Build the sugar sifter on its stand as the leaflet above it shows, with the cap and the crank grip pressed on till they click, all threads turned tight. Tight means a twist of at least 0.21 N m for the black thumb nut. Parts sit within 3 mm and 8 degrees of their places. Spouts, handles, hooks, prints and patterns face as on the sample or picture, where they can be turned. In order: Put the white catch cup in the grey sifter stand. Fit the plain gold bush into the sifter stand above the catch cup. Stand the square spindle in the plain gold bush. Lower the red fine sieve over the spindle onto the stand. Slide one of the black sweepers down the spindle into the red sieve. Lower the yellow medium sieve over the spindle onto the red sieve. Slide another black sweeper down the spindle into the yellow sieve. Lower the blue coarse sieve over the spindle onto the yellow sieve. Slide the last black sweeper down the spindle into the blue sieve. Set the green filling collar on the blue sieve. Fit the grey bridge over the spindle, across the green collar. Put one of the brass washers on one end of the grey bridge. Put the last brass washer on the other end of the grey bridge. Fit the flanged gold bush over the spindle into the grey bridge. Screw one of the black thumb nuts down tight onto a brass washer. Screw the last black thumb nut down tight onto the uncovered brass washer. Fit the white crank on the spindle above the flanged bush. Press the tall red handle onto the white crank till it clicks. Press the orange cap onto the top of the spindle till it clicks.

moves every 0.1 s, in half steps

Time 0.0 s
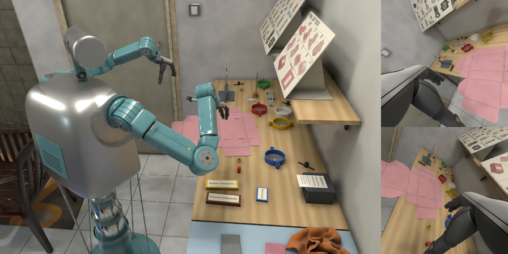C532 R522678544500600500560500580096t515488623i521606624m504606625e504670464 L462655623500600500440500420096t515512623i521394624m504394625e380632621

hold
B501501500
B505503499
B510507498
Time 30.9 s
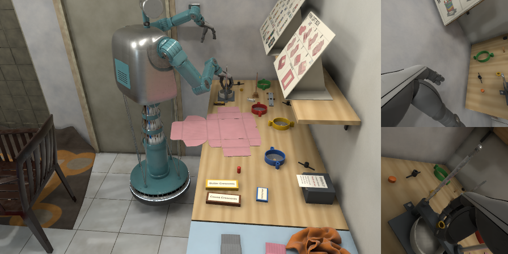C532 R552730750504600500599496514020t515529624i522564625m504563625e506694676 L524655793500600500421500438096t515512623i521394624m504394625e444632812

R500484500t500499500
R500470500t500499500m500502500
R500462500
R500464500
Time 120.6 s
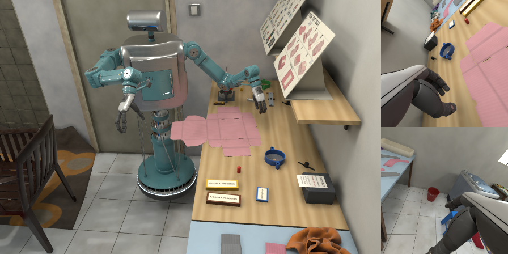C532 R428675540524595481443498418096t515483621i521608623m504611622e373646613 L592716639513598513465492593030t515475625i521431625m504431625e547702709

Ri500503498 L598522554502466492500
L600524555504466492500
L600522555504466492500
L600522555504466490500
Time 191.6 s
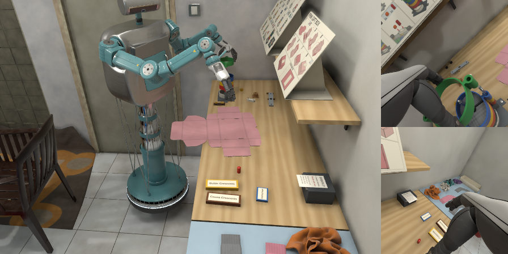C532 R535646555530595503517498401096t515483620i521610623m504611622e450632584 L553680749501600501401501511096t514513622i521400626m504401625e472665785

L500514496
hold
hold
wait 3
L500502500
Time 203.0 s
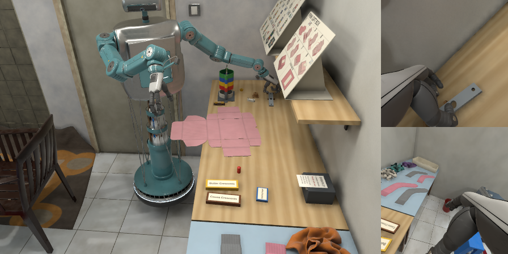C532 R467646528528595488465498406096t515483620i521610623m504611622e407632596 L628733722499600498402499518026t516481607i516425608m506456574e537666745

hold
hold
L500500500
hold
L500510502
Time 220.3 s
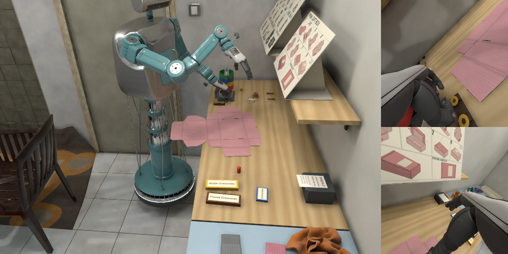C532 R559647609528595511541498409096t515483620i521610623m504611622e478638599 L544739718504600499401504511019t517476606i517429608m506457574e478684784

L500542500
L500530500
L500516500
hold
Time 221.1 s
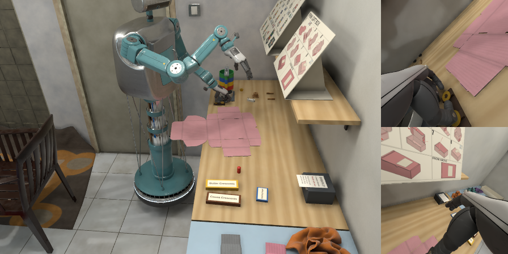C532 R559647609528595511541498409096t515483620i521610623m504611622e478638599 L544746718504600500401504512018t517476606i517430608m506457574e477685782

hold
Li500505500
Li500505500
Lt501499500i501505500
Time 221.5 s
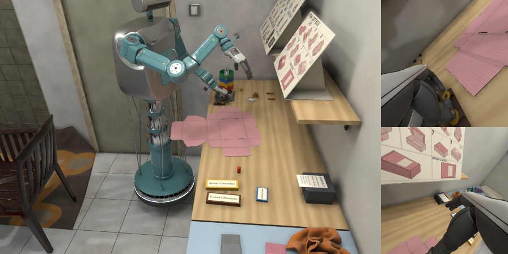C532 R559647609528595511541498409096t515483620i521610623m504611622e478638599 L544746718504600500401504512010t517471606i518436608m506457574e477685782

Lt501498500i501505500
Lt500497500i500505500
Lt499500500i500501499
Lt500498499i501503498m500500498
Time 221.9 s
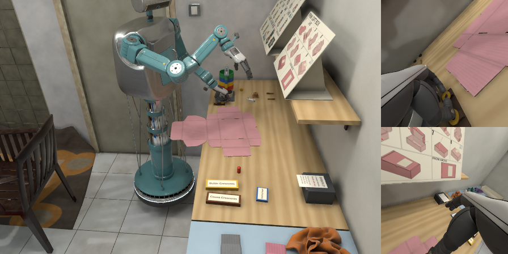C532 R559647609528595511541498409096t515483620i521610623m504611622e478638599 L544746718505600499401505512009t517471607i518439609m506457574e477685782

Lt500497498m500500497
Lt501495498i501505498m500500497
Lm500500497
Lt500498499i500505498m500500497
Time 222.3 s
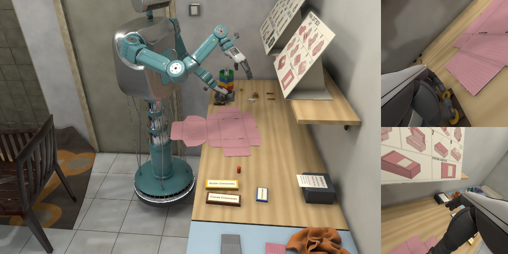C532 R559647609528595511541498409096t515483620i521610623m504611622e478638599 L544746718505600499401505512008t518470607i518438608m506456571e477685782

Lm500500497
Lt500497498m500500497
Li501506497m500500497
Lm500500497
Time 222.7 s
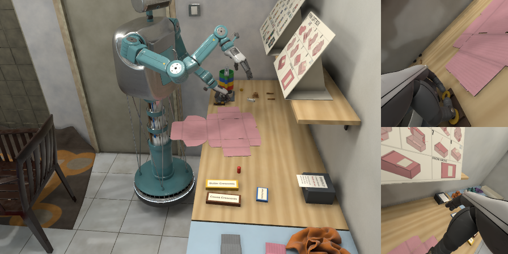C532 R559647609528595511541498409096t515483620i521610623m504611622e478638599 L544746718504600499401505512008t518470607i518438608m506456567e477685782

Lm500500497
hold
Lm500499498
hold
hold
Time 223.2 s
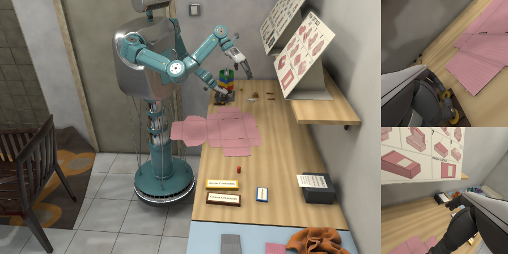C532 R559647609528595511541498409096t515483620i521610623m504611622e478638599 L544746718504600500401505512008t518470607i518438608m506455563e477685782

L500486500
L502464500
L508434500t499498498i501505498e517486517
L512410501t499499499i501504499m500500502e527482519
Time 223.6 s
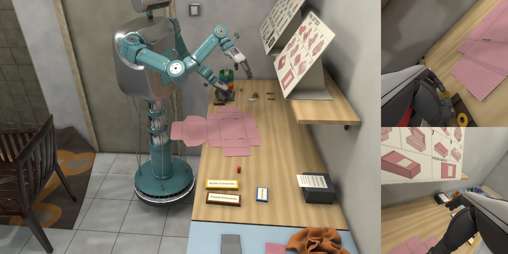C532 R559646609528595511541498409096t515483620i521610623m504611622e478638599 L545736718505600499401505512008t518470607i518438608m506455563e478683784

L518394501m500500503e535482516
L520388501i501505498e540482508
L522386501t500498498e544482502
L524388503t500497498i501505497e548480498
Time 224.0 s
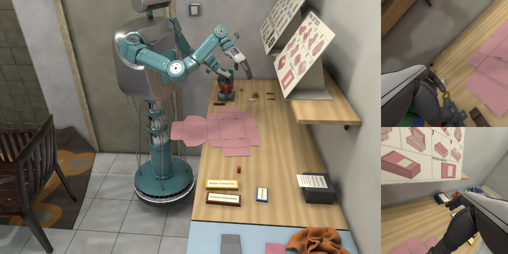C532 R559646609528595511541498409096t515483620i521610623m504611622e478638599 L549713719505600499401505512008t518470607i518438609m506455566e486679786

L524390507m500500499e550480496
L523394515i501506497m500500498e550476498
L524404535e539468516
L526416555i500505497e526458535
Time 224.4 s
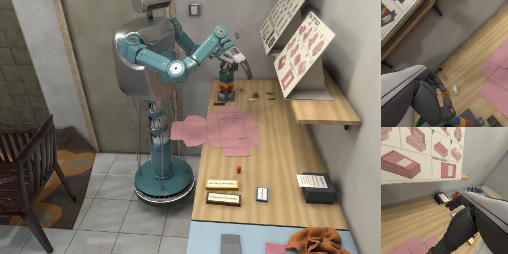C532 R559647609528595511541498409096t515483620i521610623m504611622e478639599 L554691724505600499401505512008t518470607i518438609m506455564e496674787

L525430575t499499499i500504498m500500501
L522446587m500500502
L512472597m500501503
L503498602
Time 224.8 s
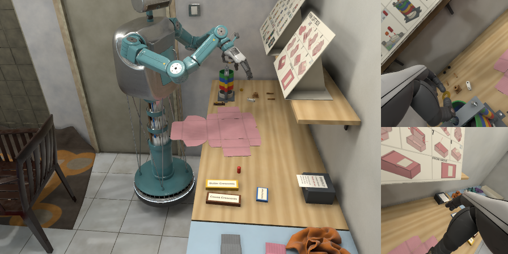C532 R559647609528595511541498409096t515483620i521610623m504611622e478638599 L557682743504600499401504512008t518470607i518438609m506456567e494664800

L495516606t500498498i501505498m500500501e415476562
L493526606t500497498m500500499
L494536590i501506497m500499498
L495542568m500499498
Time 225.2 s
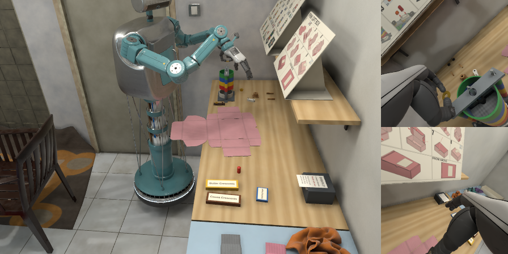C532 R559646609528595511541498409096t515483620i521610623m504611622e478638599 L555688763504600499401504512008t518470607i518438609m506456566e476661810

L496538540m500499498
L499530516m500500498
L500516502i501505497
L500506500t499499498i501504498m500501500
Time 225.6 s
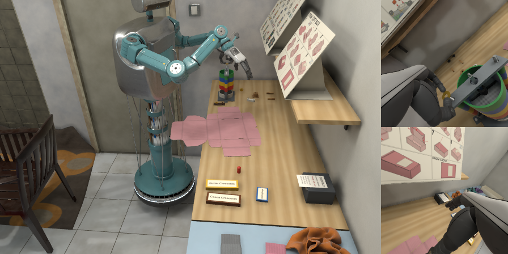C532 R559647609528595511541498409096t515483620i521610623m504611622e478638599 L555694766505600499401505512008t518470607i518438608m506455564e470663810

Lm500500502
Lt499499499m500500503
Lm500500503
L500502498
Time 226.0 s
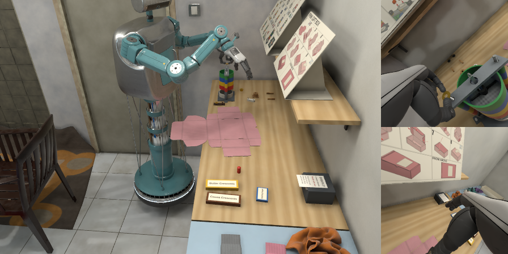C532 R559647609528595511541498409096t515483620i521610623m504611622e478638599 L555694766505600500401505512008t517470607i518438608m506456567e470663810

L500504498502498502500
L500508498
L500510498
L500510498
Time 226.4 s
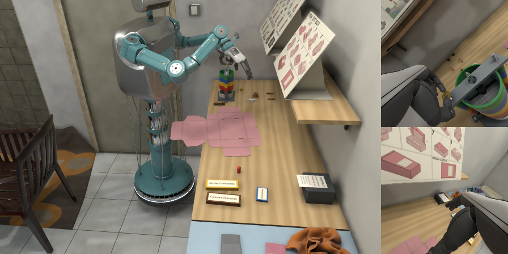C532 R559647609528595511541498409096t515483620i521610623m504611622e478638599 L555695766504600500401503511008t517470607i518438608m506456567e470663809

L500510500
L500510500
L500510500
L500510500
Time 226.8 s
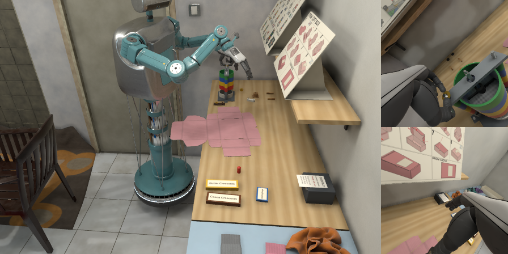C532 R559647609528595511541498409096t515483620i521610623m504611622e478638599 L555697766504600500401504511008t517470607i518438608m506456567e470664809

L500512500
L500512500
L500510500
L500506500
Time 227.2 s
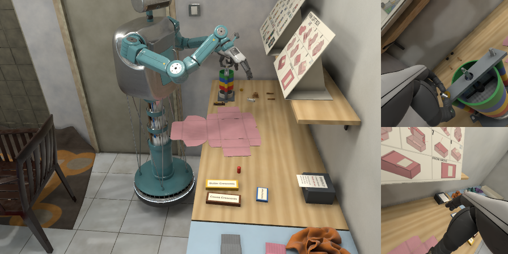C532 R559647609528595511541498409096t515483620i521610623m504611622e478638599 L555700766504600500401504511008t517470607i518438608m506456567e469665808

hold
hold
Lt500499499i500502499
Lt501500500i500501500
Lt500501500i500499500
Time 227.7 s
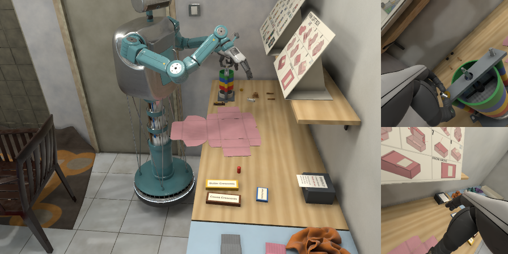C532 R559647609528595511541498409096t515483620i521610623m504611622e478638599 L555700766504600500401504511009t517470607i518438608m506456567e469665808

Lt500502500i500498500
Lt500503500i500497500
Lt499504500i499496500
Lt499508500i499491500m500500503
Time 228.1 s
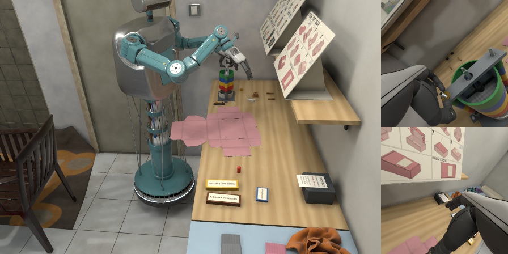C532 R559647609528595511541498409096t515483620i521610623m504611622e478638599 L555700766504600500401503511014t517474606i518435608m506456567e469665808

Lt499508500i499490500m500501505
Lt500504500i499494500m500501505
Lt501498500i500500499m500500504
L500490500i500502500
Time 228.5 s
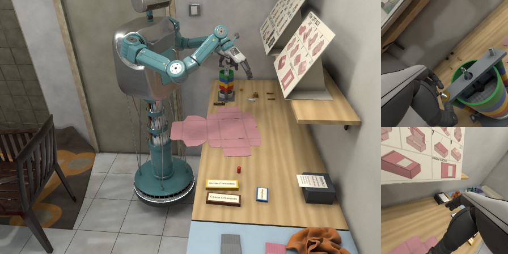C532 R559647609528595511541498409096t515483620i521610623m504611622e478638599 L555700766503600500401503511021t517478607i517428608m506457573e469665808

L500476500i500502500
L498458492t500499500
L497444478
L494448452
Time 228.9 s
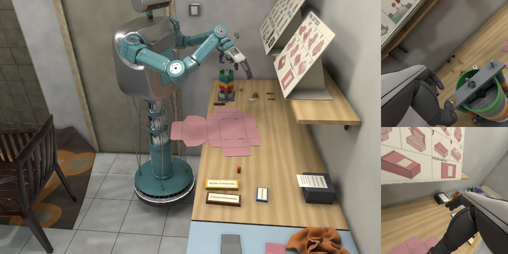C532 R559646609528595511541498409096t515483620i521610623m504611622e478638599 L554690763504600500401504511019t517477607i517429608m506456574e472663809

L491468424
L488486403
L487494391
L483504389
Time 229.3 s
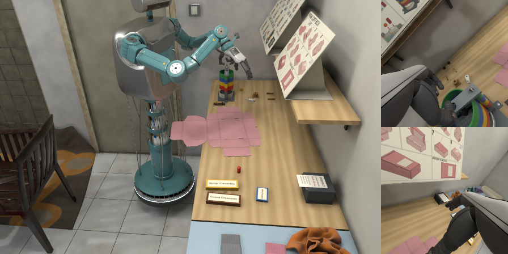C532 R559647609528595511541498409096t515483620i521610623m504611622e478638599 L552687742504600501401504511019t517477607i517430608m506456574e486664804

L481514393498500500500
L476530403
L470552419
L465574440
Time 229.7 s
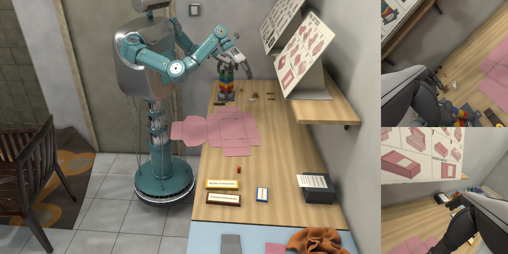C532 R559647609528595511541498409096t515483620i521610623m504611622e478638599 L547696723504600500401504511019t517477606i517430608m506456574e493674789

L462590464
L461600482498500498500
L460606494
L460606500e445510516
